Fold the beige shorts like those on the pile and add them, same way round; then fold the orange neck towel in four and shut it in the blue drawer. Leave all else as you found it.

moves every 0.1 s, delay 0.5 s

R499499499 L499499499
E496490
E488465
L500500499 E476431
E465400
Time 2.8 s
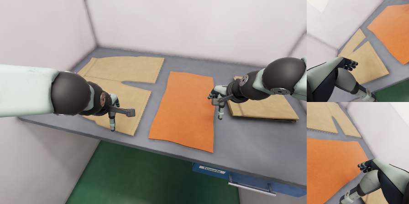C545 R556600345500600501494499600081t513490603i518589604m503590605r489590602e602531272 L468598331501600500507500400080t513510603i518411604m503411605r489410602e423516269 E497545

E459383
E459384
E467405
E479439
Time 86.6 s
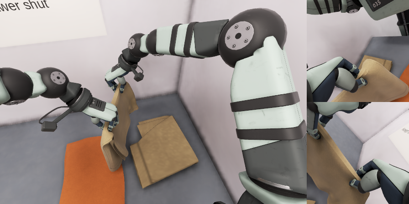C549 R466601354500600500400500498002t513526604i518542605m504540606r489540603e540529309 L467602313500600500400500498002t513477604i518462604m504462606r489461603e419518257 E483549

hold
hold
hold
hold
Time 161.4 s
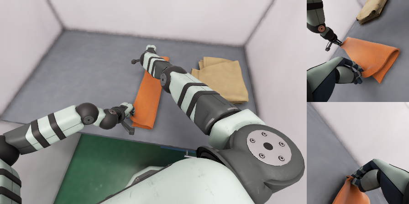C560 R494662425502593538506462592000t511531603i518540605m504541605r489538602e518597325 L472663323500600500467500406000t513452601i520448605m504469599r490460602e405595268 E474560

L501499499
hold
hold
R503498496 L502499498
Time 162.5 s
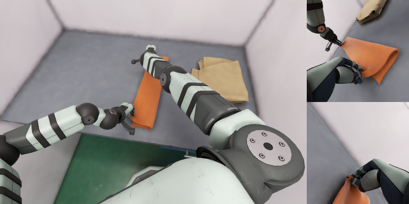C560 R494662425503593538507462592000t511531603i518540605m504541605r489538602e518596326 L473663323500600500467500405000t513452601i520448605m504469599r490460602e406595268 E474560

R504504496499501500500 L503505497e502506499
R504504497499501500500 L502505498
R503504497 L501505498
R502502497500501500500 L501504498
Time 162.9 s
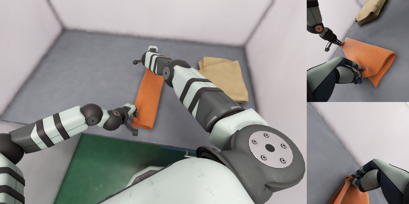C560 R497663424503593538509462592000t511531603i518540605m504541605r489538602e520591328 L476664323500600500467500406000t513452601i520448605m504469599r490460602e407596269 E474560

L500502499
L500500499
hold
hold
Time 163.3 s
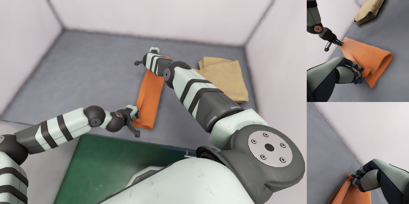C560 R499665423504593536511464593000t511531603i518540605m504541605r489538602e520594327 L478666322500600500467500406000t513452601i520448605m504469599r490460602e409598269 E474560

hold
L500497499
L500494500
L501491500
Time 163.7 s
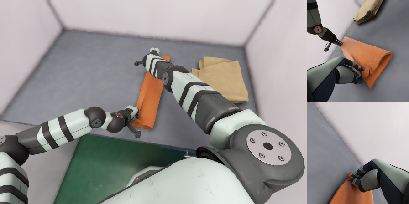C560 R499666423504593536511464593000t511531603i518540605m504541605r489538602e520596326 L478667322500600500467500406000t513452601i520448605m504469599r490460602e409599269 E474560

L502489501
L503487501
L504486501
L506486501
L507486501e506496506
L509486501e508498506
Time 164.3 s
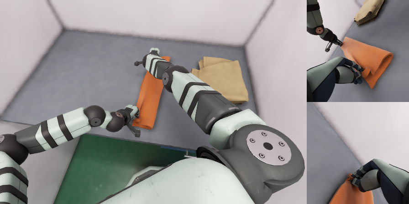C560 R499666423504593536511464593000t511531603i518540605m504542605r489538602e520596326 L478665322500600500467500405000t513452601i520448605m504469599r490460602e409598270 E474560

L511487500e510495508
R501499496 L511489500e510495508
L509493500
L504501499
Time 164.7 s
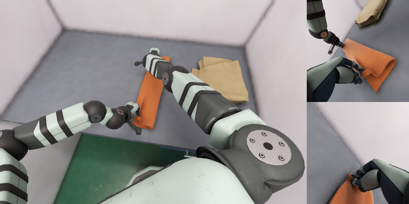C560 R499666423504593536511464593000t511531603i518540605m504542605r489538602e520596326 L479660323500600500467500406000t513452601i520448605m504469599r490460602e410595272 E474560

L500509498
L497513497
L495514498
L494512498
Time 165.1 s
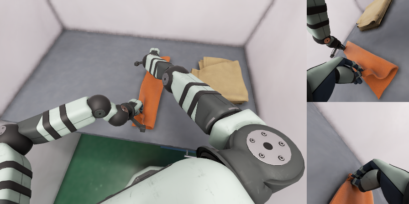C560 R499666423504593536511464593000t511531603i518540605m504542605r489538602e520596326 L483655324500600500467500406000t513452601i520448605m504469599r490460602e413593275 E474560

L491511497
L490510497
L491510497
L492510498
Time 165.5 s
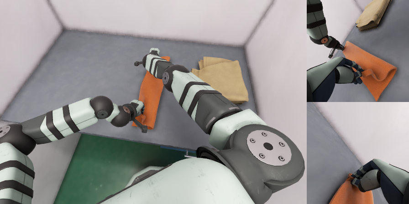C560 R499666423504593536511464593000t511531603i518540605m504542605r489538602e520596326 L484658323500600500467500406000t513452601i520448605m504469599r490460602e414595275 E474560

L494508498
L496506498
L498504498e499505496
hold
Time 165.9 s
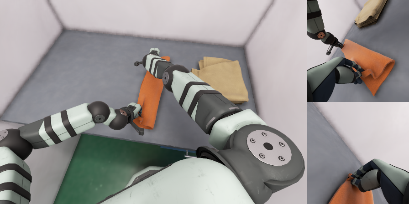C560 R499666423504593536511464593000t511531603i518540605m504542605r489538602e520596326 L481663323500600500467500406000t513452601i520448605m504469599r490460602e411597272 E474560

hold
hold
L498500499
L497500499
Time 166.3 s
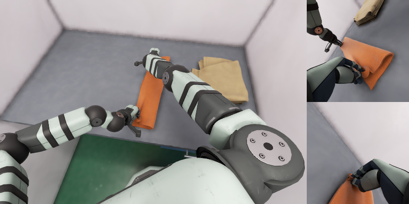C560 R499666423504593536511464593000t511531603i518540605m504542605r489538602e520596327 L478666322500600500467500406000t513452601i520448605m504469599r490460602e409598270 E474560

L495500498
L494501498
L495501498
L497500498
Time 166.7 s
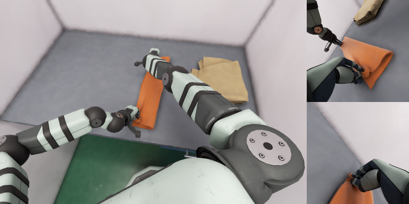C560 R499667423504593536511464593000t511531603i518540605m504542605r489538602e520596326 L478667322500600500467500406000t513452601i520448605m504469599r490460602e409599269 E474560

hold
L499499499
hold
hold
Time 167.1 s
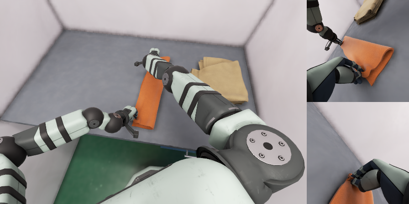C560 R499667423504593536511464593000t511531603i518540605m504542605r489538602e520596326 L476668322500600500467500405000t513452601i520448605m504469599r490460602e407599268 E474560

R502499498501500500500t507537478i496476485m501487492 L500500498t505473479m500501499
R502499498502500500500t505528486i497485492m500495496r500506501 L500500497t503485489i497516493m500493502r499494501
R502499498503500500500t503505498i499508501m500509500r499513501 L500500496t500511501i497501498m499483505r500488501
R502498499503500500500t502487501i500519501m500519500r500524501 L500499496t500525504i498490500m499468507r499481500
R502498501503500500500t502484501i500521500m501518500r500516500 L499499496t500533504i498488500m499472505r500485499
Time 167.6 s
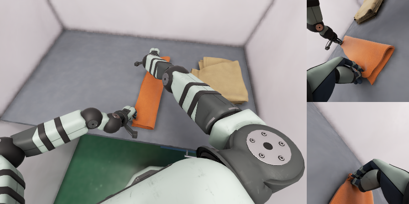C560 R499667423504593536511464593000t511531603i518540605m504542605r489538602e520596326 L475668322500600500467500406000t513452601i520448605m504469599r490460602e407599268 E474560

R500496501503499500500t502480501i499519498m501515499r501508499 L499499495t499537503i498489500r501491499
R498498499503499500500t501485500i499508499m500506500r501505499 L498498495t499519501i498493500m500490500r501493499
R500497499503500500500t501488500i499501500 L499498494t499505500m500494500
R502498500503500499500m500499501e503505498 L498498495m500495500r500496500
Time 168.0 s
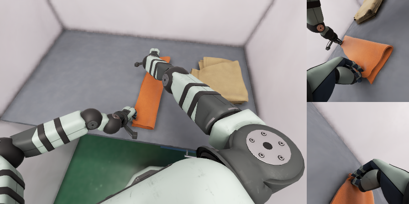C560 R499667423504592538511462592001t511532603i519545606m503546605r489546603e520597326 L475668321500600500467500406000t513454600i520447605m504465599r489452603e406599267 E474560

R503496501503500499500t501493501m500499500e506500501 L498497495t500496500i499501500
R505493502504501499500t501495501e510492506 L497495495i500502500m501498500
R508490501t500497501e512483512 L495492494i500503499
R507488500t499500501e511480512 L493489495i500504499
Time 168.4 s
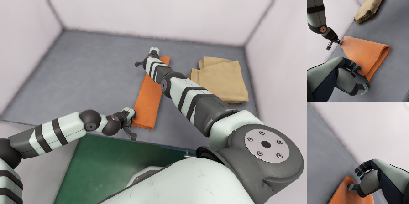C560 R499666425504591542511458590035t513516603i518564605m504563605r489560603e519601324 L474667319500600500467500406041t513489604i517433605m503437605r490439602e405598267 E474560

R509487500501501500500t499502501 L493487494i500504500m500500501
R509484498500500500500t499506500 L491485495i500504500
R511482496499500500500t500506500 L488483496m500500501e491490495
R513480495498500501500 L486482497i500504500e489490493
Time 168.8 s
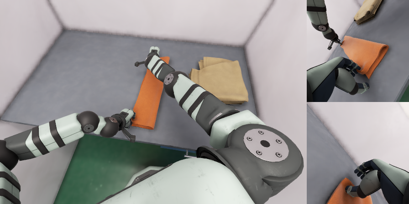C560 R499664427505589546510454588040t514510604i517562605m503562605r490563603e521601325 L473666317500600500467500406039t512485604i517432605m503434605r490436602e404598266 E474560

R511483495498500501500t500503500 L488483497m500501500e492489495
R507488497498500500500 L492489498e496493497
L497495499i500501500
hold
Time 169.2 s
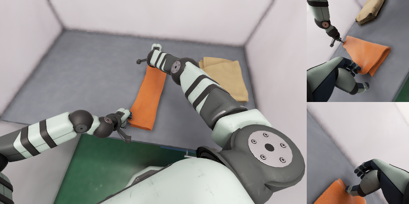C560 R503659427506589546510454588037t513512605i517562605m503562605r490563603e526592330 L470660315500600500467500406037t512485604i517435605m503435606r490436602e401594264 E474560

hold
Li500499500m500501499
hold
hold
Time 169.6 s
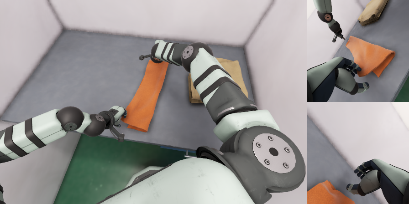C560 R506654426505590544511456589033t513516605i517562605m503562605r490563603e533581334 L465655315500600500467500405035t513485604i518438605m503435606r490436602e397590262 E474560

Li500499500m501501500
hold
L501499499i500499500
L503497499i500498500
L505495499
L508492499500501500500
L510490500
L512489500500501500500m500502499
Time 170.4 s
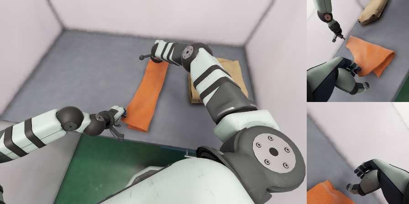C560 R506654426505590543511456589033t513516605i517562605m503562605r490563603e533581334 L465655315500600500467500406035t513485604i518437605m504436605r490436602e397590262 E474560

L513489500500501500500
L514489500500501500500
L515490500500501500500m499501500
L516492500500502500500
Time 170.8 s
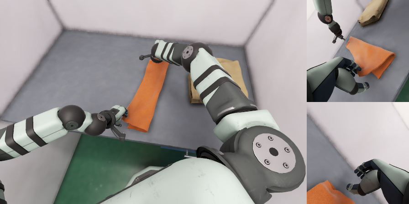C560 R506654426505590543511456589033t513516605i517562605m503562605r490563603e533581334 L467653315500600500467500406036t513485604i518437605m504436605r490436602e398589263 E474560

L517493500e513499511
L518493500500502500500e515500511
L519493500
L520493501500501500500i500501500m501500500
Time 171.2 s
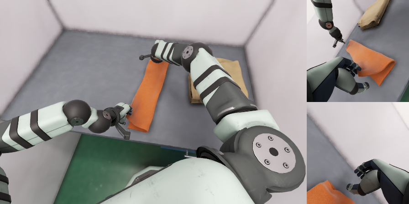C560 R506654426505590543511456589033t513516605i517562605m503562605r490563603e533581334 L472649316500600500465500406036t513485604i518436605m504437605r490436602e402586268 E474560

R501498498 L520494501500501500500m501499500
L518495501500502500500
L516496500
L513497499500501500500
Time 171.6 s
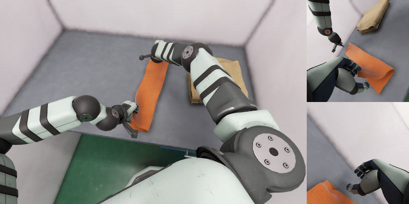C560 R506654426505590543511456589033t513516605i517562605m503562605r490563603e533581334 L479646316500600500463500407036t513485604i518436605m503437605r490436602e408585273 E474560

L509499499500501500500m500499501
L506505499500501500500
L504512498e501512499
L502516498i499500500e500515497
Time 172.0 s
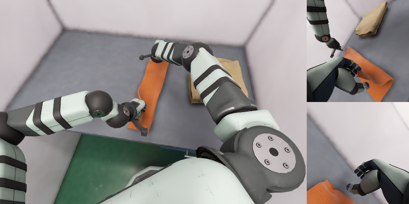C560 R506654426505590543511456589033t513516605i517562605m503562605r490563603e533581334 L488644317500600500461500408036t513485604i518436605m504437605r490436602e415583278 E474560

L499516498e497513496
L494514498501499500500e494511494
L490512497e490510492
L486511497500499500500
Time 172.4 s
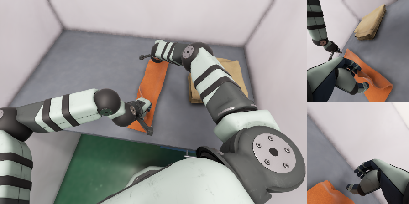C560 R506654426505590543511456589033t513516605i517562605m503562605r490563603e533581334 L492644318500600500460500408036t513485604i518436605m504436605r490436602e418583280 E474560

L485509497500498500500
L484509497m500500499
L484510496500499500500
L485511496500498499500i500501500
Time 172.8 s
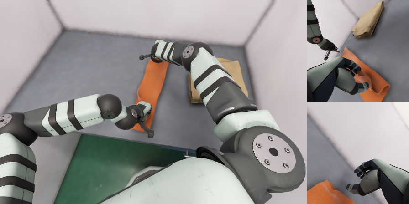C560 R506654426505590543511456589033t513516605i517562605m503562605r490563603e533581334 L492650317500600500460500409036t513485604i517436605m503436606r490436602e418588279 E474560

L487511496
L487511496500498500500
L488510496500497500500
L490509496
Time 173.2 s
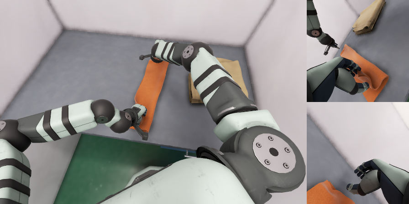C560 R506654426505590543511456589033t513516605i517562605m503562605r490563603e533581334 L486655317499600500462500408036t513485604i517436605m503436606r490436602e413590275 E474560

L492508496501498500500e494508491
L494505497
L496503498500499500500m500500501
Li501500500
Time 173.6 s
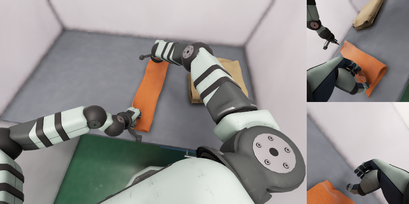C560 R506654426505590543511456589033t513516605i517562605m503562605r490563603e534581334 L480660316500600500464500407036t513485604i517437605m503436605r490436602e408593271 E474560

L500500499
hold
hold
Li499500500
